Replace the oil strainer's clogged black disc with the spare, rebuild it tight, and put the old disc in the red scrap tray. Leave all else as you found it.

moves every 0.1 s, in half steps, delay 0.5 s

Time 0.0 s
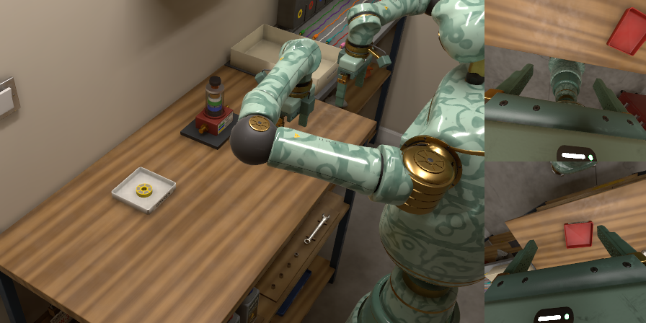C540 R583715583500600500445500417110e639661628 L539710529499600500555500584110e516662461

hold
B501501503
B502502511
R499500498 L499500498 B503505522
B505508533
B507510543
B508511552
B509513559
R502498499 B510515566
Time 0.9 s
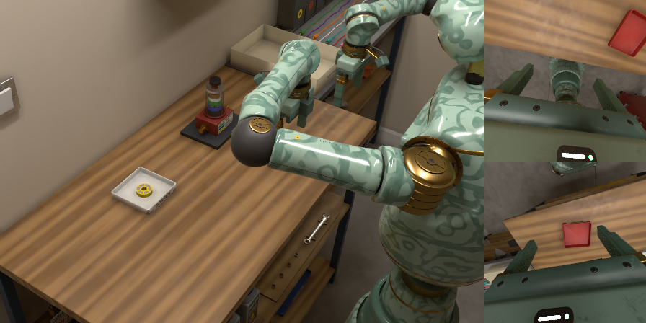C540 R578715580500600499449500414110e633661627 L536710524499600500551500586110e516662456

B511517572
B512518575
B512518577
B512518577
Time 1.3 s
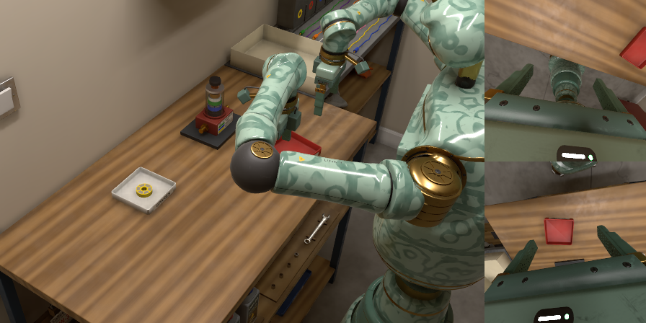C540 R561715569501600500462500408110e608661623 L528710507499600500538500592110e518662436

B511517576
B511517573
B510516569
B510515563
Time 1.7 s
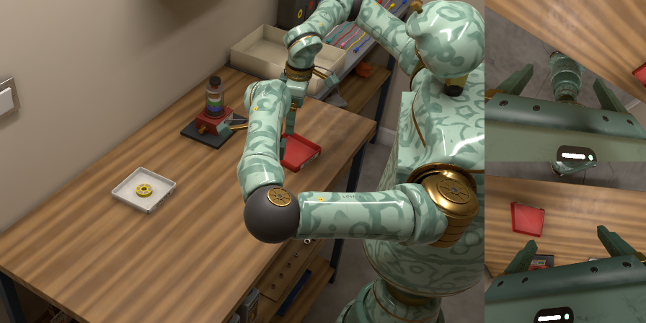C540 R535715542501600500487500401110e571661609 L519710474499600500513500599110e526662406

B509513556
B507510547
B506508537
B505506527
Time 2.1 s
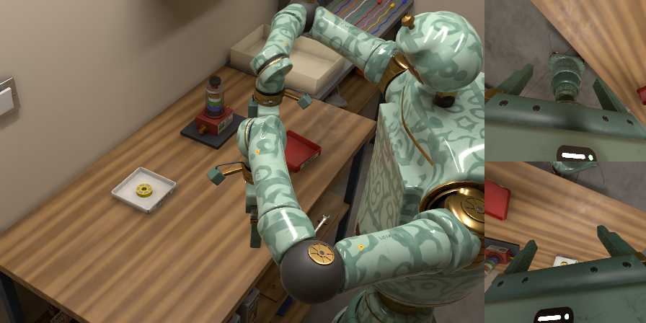C540 R521715518501600500506500400110e539661587 L519710448499600500494500600110e541662379

B503504517
hold
hold
hold
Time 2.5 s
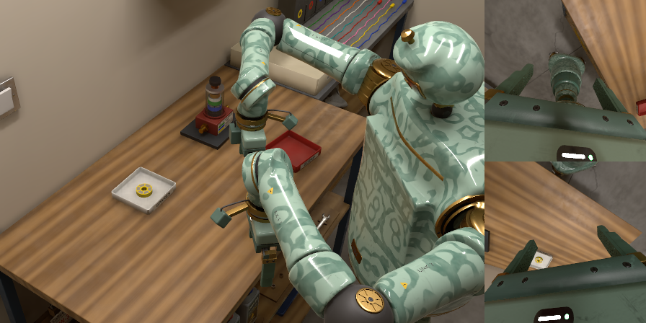C540 R514715498501600500521500402110e521661569 L522710428499600500479500598110e554662364

hold
hold
hold
hold
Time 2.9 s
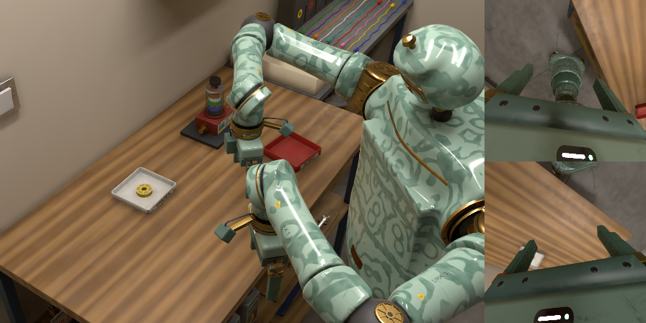C540 R513715494501600500524500403110e518661565 L523710424499600500476500597110e557662361

hold
R502498501 L500502500e502488501
Re500504500 L500512500e504472499
Re498510499 L500522500e507470504
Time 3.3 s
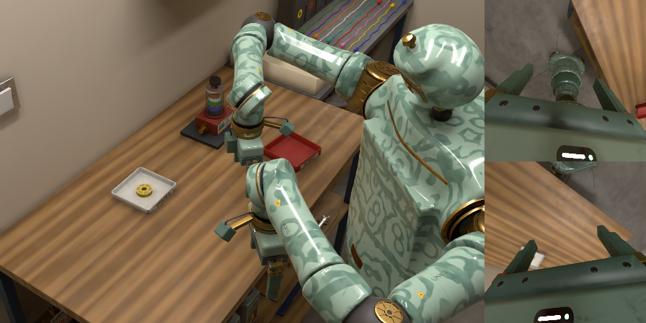C540 R513715494501600500524500403110e518661565 L523710424499600500476500597110e557662361

R500498500e496514499 L502526501e505480504
R500498500e496516499 L500530500e503490503
Re496516499 L501528498e503494503
R502498501e496514499 L502522501e501496504
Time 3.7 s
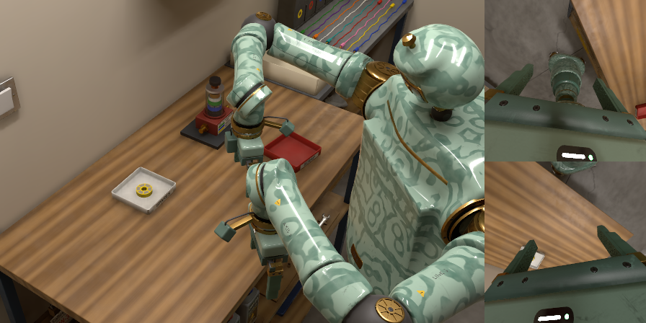C540 R513715494501600500524500403110e518662565 L522712425499600500476500597110e557659361

R502500501e496510499 L504514501e503492505
Le505484506
hold
hold
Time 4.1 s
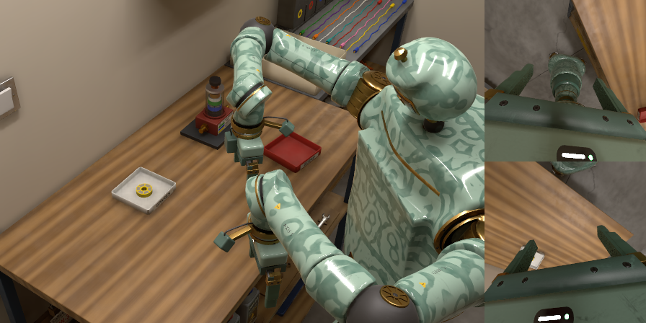C540 R513715494501600500524500403110e517665565 L522718424499600500476500597110e558656362

hold
hold
E499500
E487499
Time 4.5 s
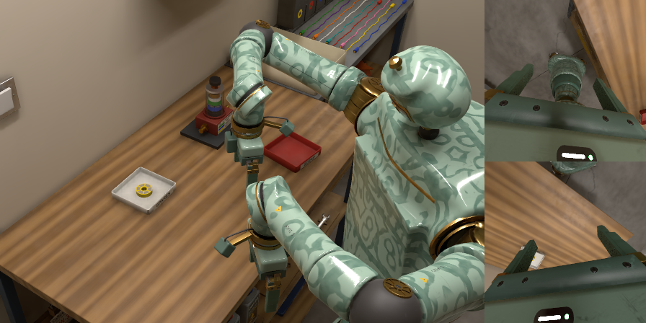C540 R513715494501600500524500403110e517666565 L523720425499600500476500597110e558654363

E463497
E431494
E399492
E373490
E357489
E351488
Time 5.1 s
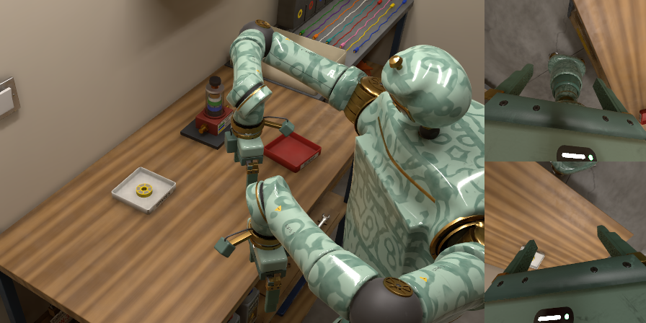C540 R513715494501600500524500403110e517666565 L523720425499600500476500597110e558654363

E356488
E371489
E396491
E429494
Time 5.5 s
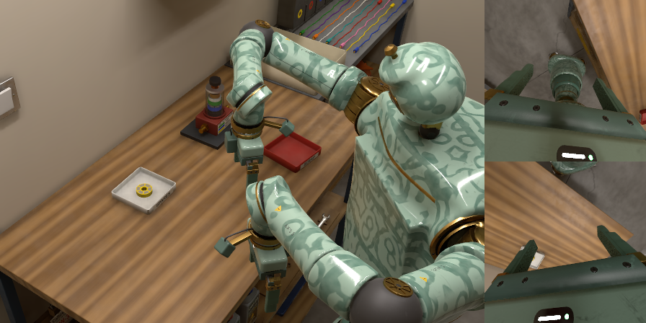C540 R513715494501600500524500403110e517666565 L523720425499600500476500597110e558654363

hold
hold
hold
hold
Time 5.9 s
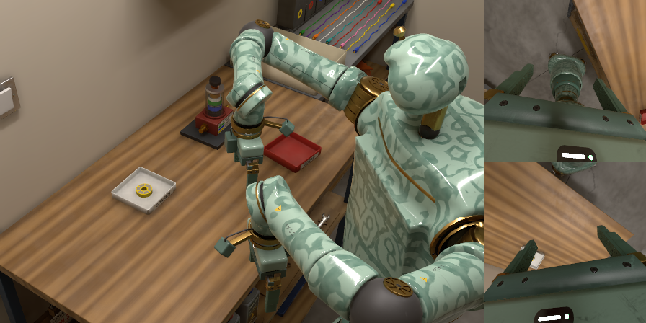C540 R513715494501600500524500403110e517666565 L523720425499600500476500597110e558654363

hold
hold
hold
R495500525500540500460
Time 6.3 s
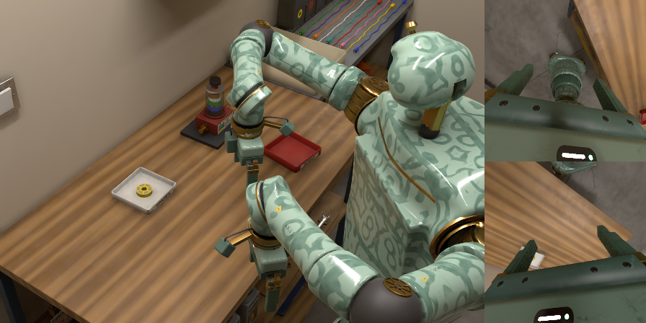C540 R513715494501600500524500403110e517666565 L523720424499600500476500597110e558654363

R489502553500582500500
R488504564500598500500
R487502566500600500500
R488502564500602500500
R486502563500602500500
R485502565500602500500
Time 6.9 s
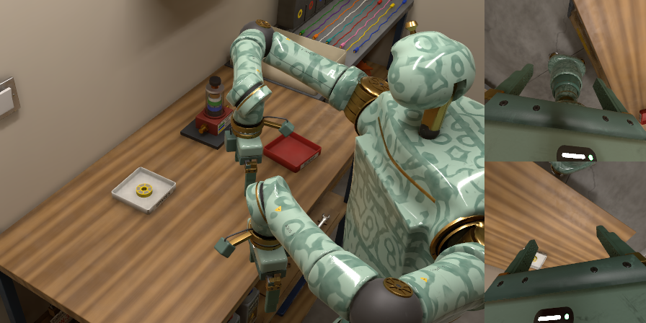C540 R511715499501600500494500400070e520668570 L523720424499600500476500597110e558654363

R485504565500602500500
R488504564502602501500
R488502564502602501500
R485502565500602500500
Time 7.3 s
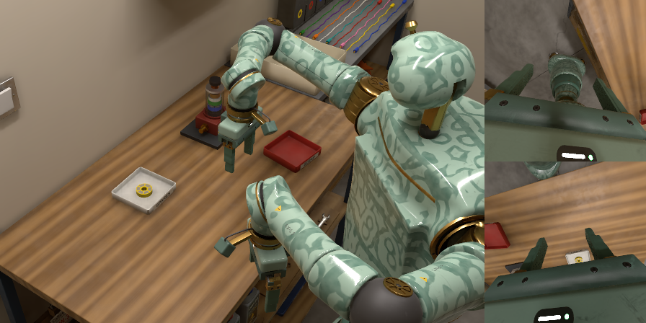C540 R509716512501600499432500426070e528673582 L523720424499600500476500597110e558654363

R485502565500600500500
R486502563500600500500
R488502564500602500500
R488502564500602500500
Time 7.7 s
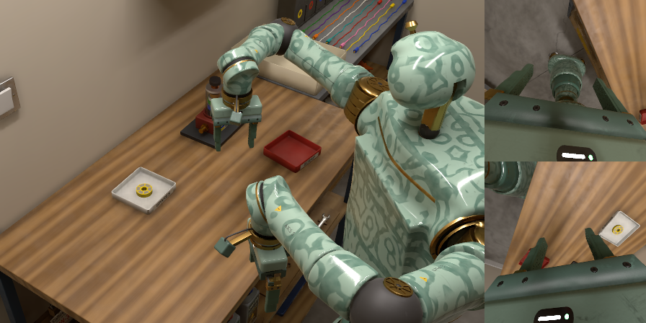C540 R506717526500600499400500496070e537677591 L523720425499600500476500597110e558654363

R486502563500602500500
R485504565501602498500
R485504565501600498500
R486504563502600501500
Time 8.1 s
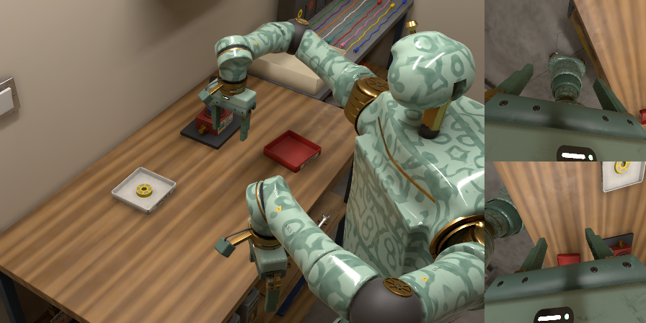C540 R502717543500600499433501574070e547679597 L523720425499600500476500597110e558654363

R486502563502602501500
R488502564500602500500
R486502563500602500500
R485502565500602500500
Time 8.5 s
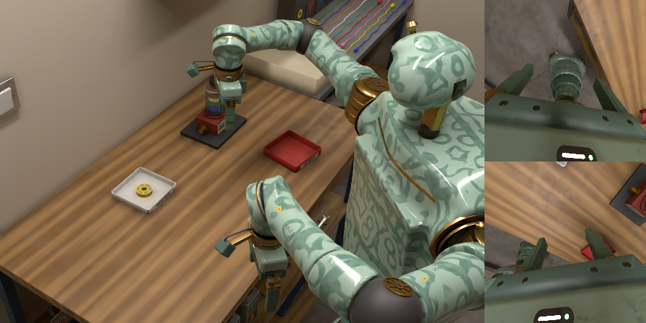C540 R499718557500600499505500600070e554681601 L523720425499600500476500597110e558654363

R485502565500602500500
R488502564500602500500
R488504564500600500500
R486502563500600500500
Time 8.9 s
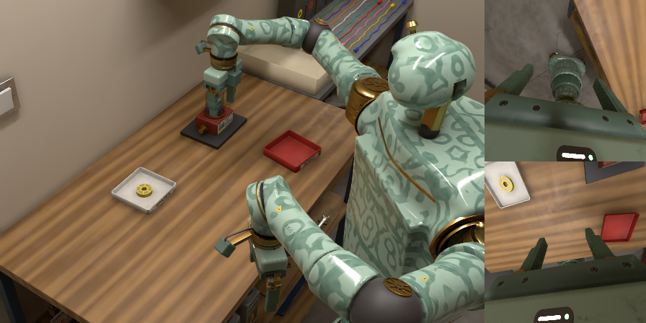C540 R496719571500600500574500567070e559682602 L523720425499600500476500597110e558654363

R486502563500602500500
R486504563500602500500
R485502565501602498500
R485502565501602498500
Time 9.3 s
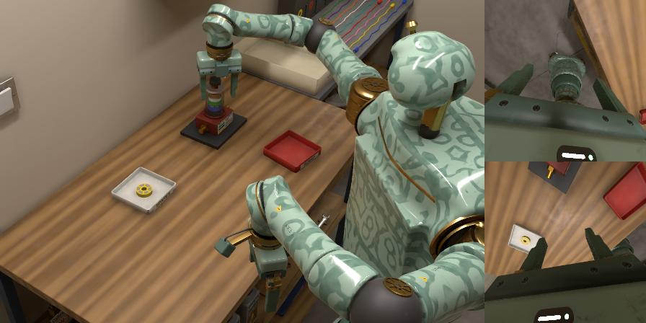C540 R493720586500600500600500496070e561682603 L523720425499600500476500597110e558654363

R486502563502600501500
R486502563502600501500
R486502563500602500500
R486502560500598500500
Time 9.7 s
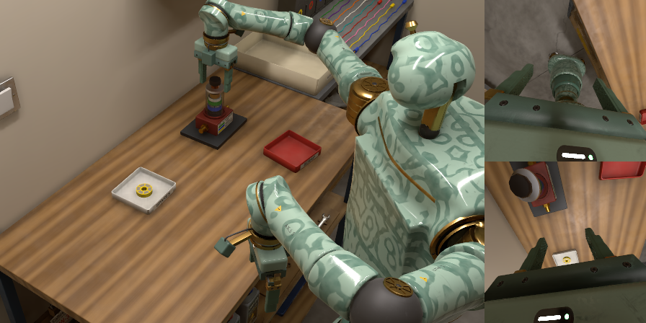C540 R491720598500600500574500433070e560682603 L523720425499600500476500597110e558654363

R487502554502588501500e478494490 Le502500501
R494502534502552501500
R498498511502516501500
hold
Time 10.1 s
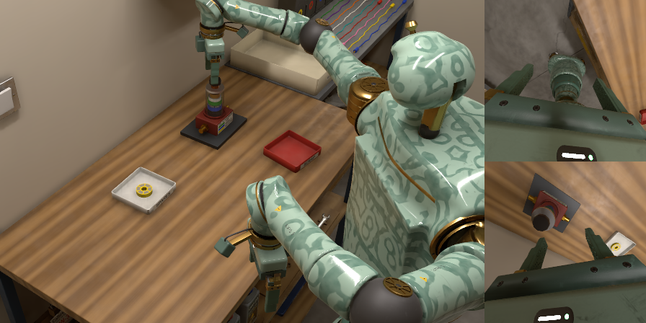C540 R487721614500600500496500400070e556682602 L523720425499600500476500597110e558654363

R501498498500500500500
hold
R502502501500500500486
R507516500
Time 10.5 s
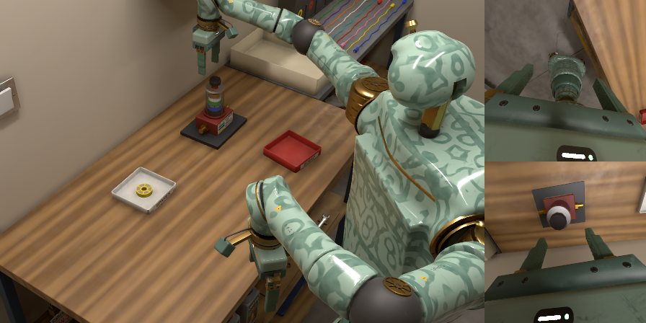C540 R485722622500600500456500410070e552681600 L523720425499600500476500597110e558654363

R514534500
R518544502
R518546502499500502500
R516540501
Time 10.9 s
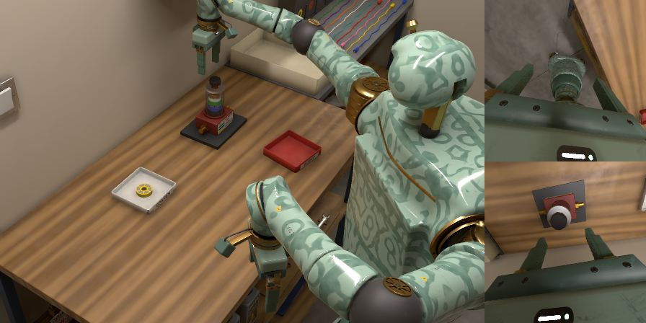C540 R485722622500600500455500410070e552681600 L523720425499600500476500597110e558654363

R514532500
R507518500
hold
hold
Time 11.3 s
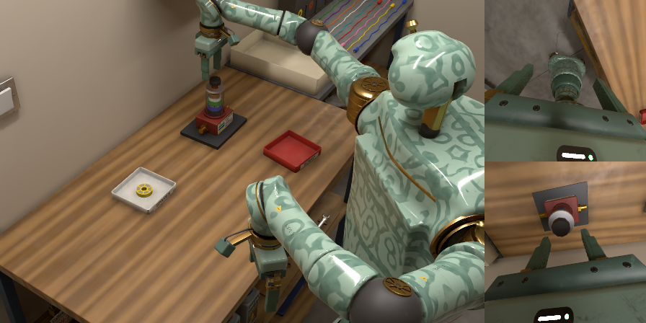C540 R489731622500600500456500410056e558682602 L523720425499600500476500597110e558654363

hold
hold
R501498498500482500468
R501498498500462500500
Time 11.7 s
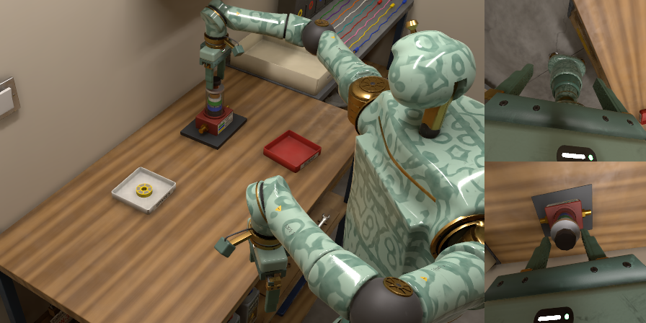C540 R490735622500600500455500410056e560683603 L523720425499600500476500597110e558654363

R502498501502434501500
R502498501502410501500
R502498501502398501500
R502498501502396501500
R500498500502396501500
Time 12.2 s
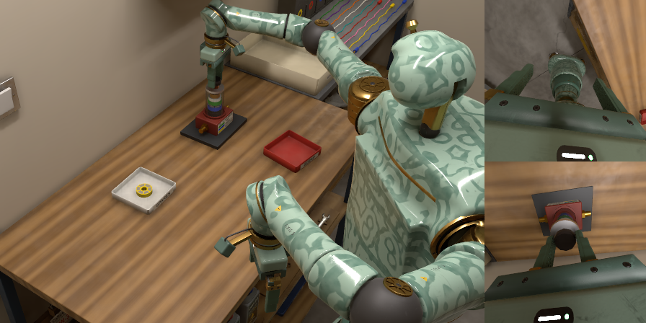C540 R490735622500600500475500403037e560683603 L523720425499600500476500597110e558654363

R500498500502396501500
R502498501503396502500
R502498501503396502500
R502498501503396502500
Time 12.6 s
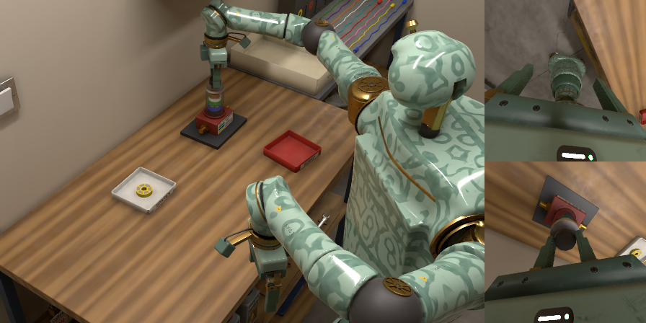C540 R490735622500600499540499408037e560682603 L522720425499600500476500597110e558654363

R502498501501396503500
R500498500501396503500
R500498500501396503500
R500498500501396503500
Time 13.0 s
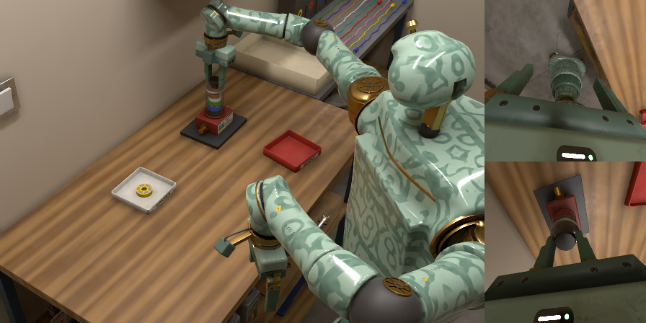C540 R490735622501600499593499464037e559682603 L522720425499600500476500597110e558654363

R500498500501396503500
R502498501501396503500
R502498501499396504500
R502498501499396502500
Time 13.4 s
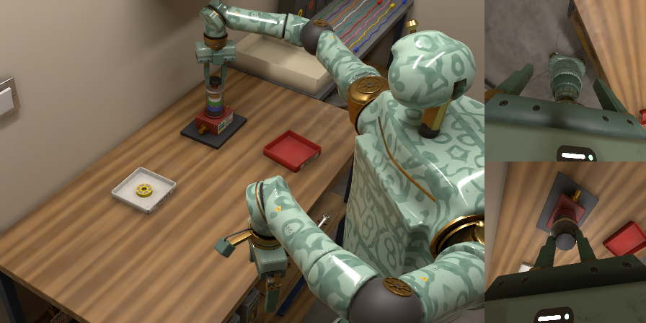C540 R490735622501600500591499542037e559682603 L523720425499600500476500597110e558654363

R500498500499396502500
R500498500499396502500
R500498500499396502500
R502498501499396502500
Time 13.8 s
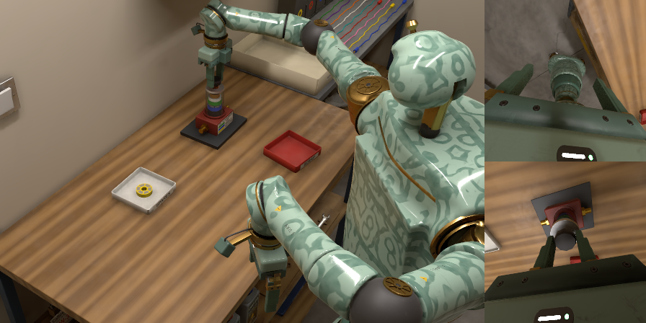C540 R490735622500600501534499594037e560682603 L522720424499600500476500597110e558654363

R502498501500396500500
R502498501502396501500
R500498500502396501500
R500498500502396501500
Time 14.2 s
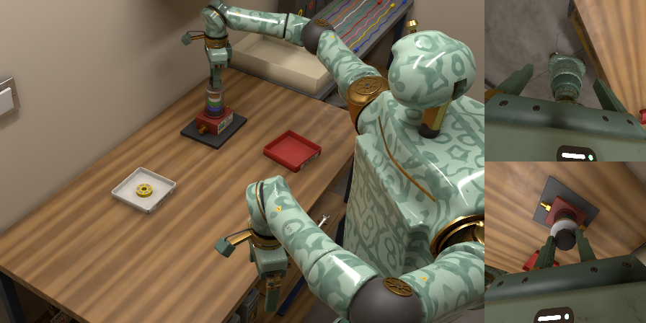C540 R490735622500600500457500590037e560682603 L523720425499600500476500597110e558654363

R500498500501402503500
R502498501501440503500
R502498501501480503500
hold
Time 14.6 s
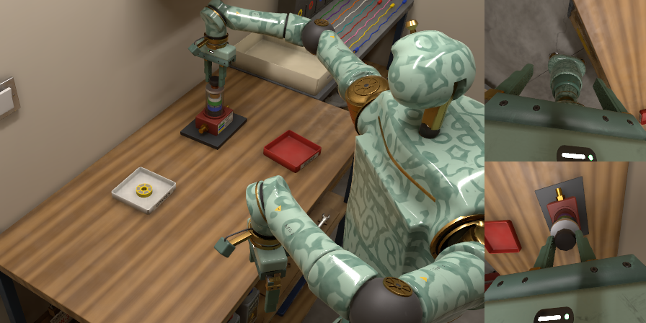C540 R490735622500600500403500523037e560682603 L523720425499600500476500597110e558654363

hold
R500498500501516503512
R500498500501538503500
R500498500500568500500
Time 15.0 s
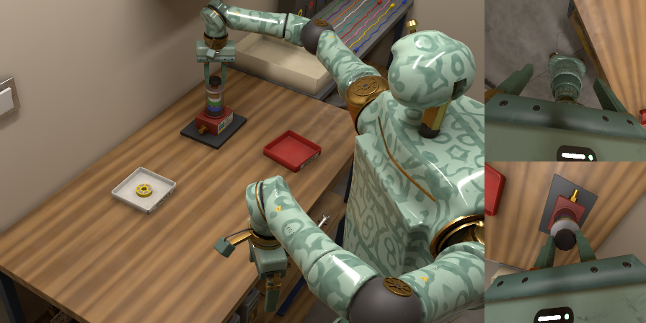C540 R490735622501600500401501487037e559682603 L522720425499600500476500597110e558654363

R500500500500594500500
R500500500500606500500
R503498499499608502500
R503498499500608500500
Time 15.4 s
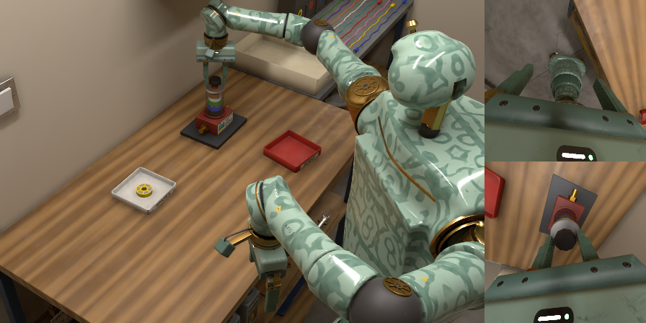C540 R490735622500600500400500500049e560682603 L523720425499600500476500597110e558654363

R500498500500606500500
R498500499500606500500
R500500500498608499500
R501498498498608499500
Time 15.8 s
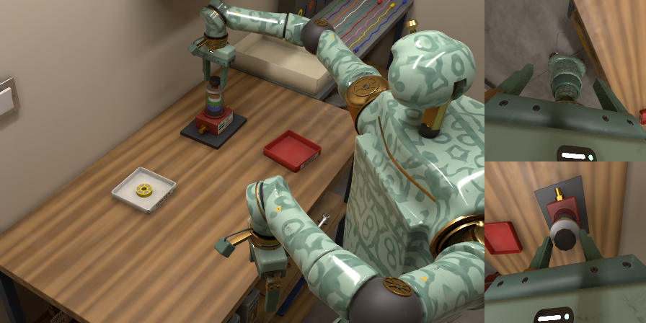C540 R490735622500600500428500569049e560682603 L523720425499600500476500597110e558654363

R501498498500608500500
R502500501500606500500
R502500501500606500500
R500498500500608500500
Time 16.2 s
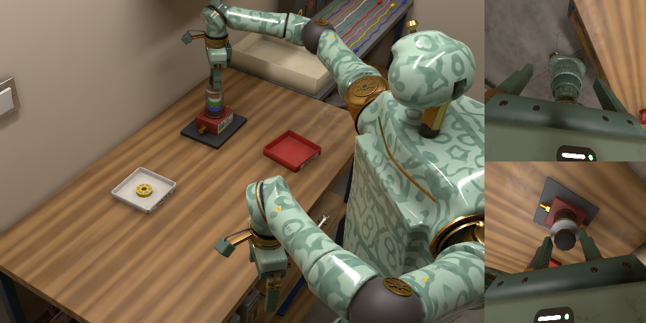C540 R490735622500600500501500600049e560682603 L523720425499600500476500597110e558654363

R501498498500608500500
R501500498498606499500
R500500500498606499500
R500500500500608500500
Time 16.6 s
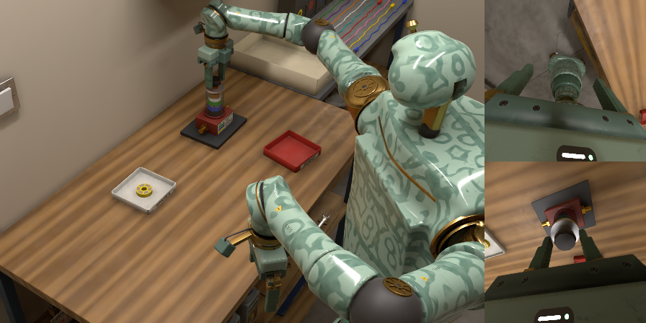C540 R490735622500600500580500560049e560682603 L523720425499600500476500597110e558654363

R502498501500608500500
R503498499498608499500
R501498498498608499500
R500500500500606500500
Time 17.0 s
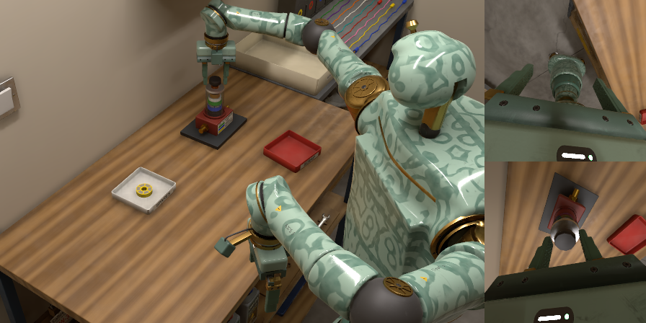C540 R490735622500600500600500493049e560682603 L523720425499600500476500597110e558654363

R500500500500606500500
R503498499500608500500
R503498499498600499500
R500498500497562501500
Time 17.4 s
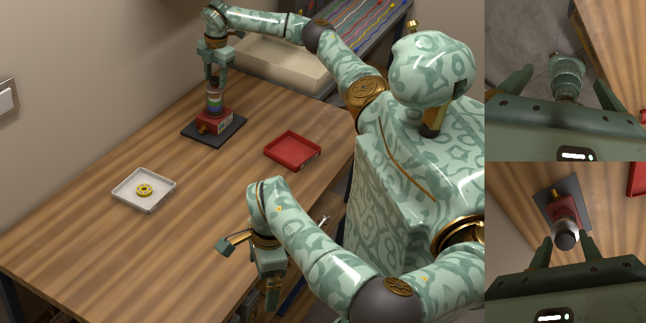C540 R490735622500600500562500422049e560682603 L523720425499600500476500597110e558654363

R500500500500522500500
hold
hold
hold
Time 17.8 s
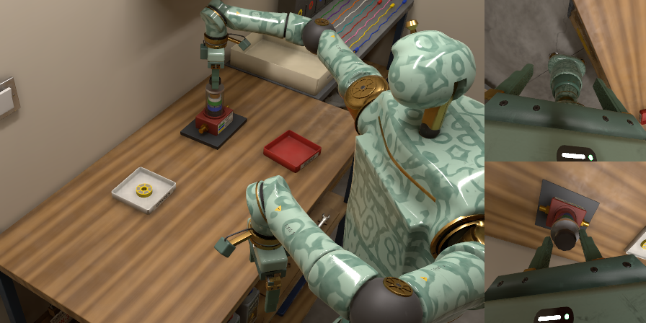C540 R490735622500600500482500402049e560682603 L523720425499600500476500597110e558654363

hold
hold
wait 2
R503498499500484500475
R503498499500462500500
